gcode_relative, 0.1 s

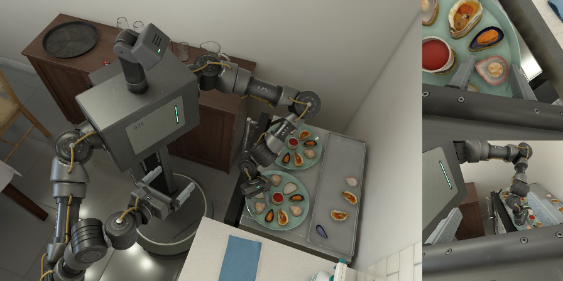R 350 -79 420, -28 93 -24, 93 33 17, 110. L 483 215 2, 58 -13 -80, -21 -98 0, 55. Base. Camera 731 -246 1256, -42 34 -84, 62 78 0

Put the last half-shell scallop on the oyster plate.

T2 G91 G1 X-0.7 Y0.1 Z-0.8 A0.0 B0.0 C0.0 S70.4
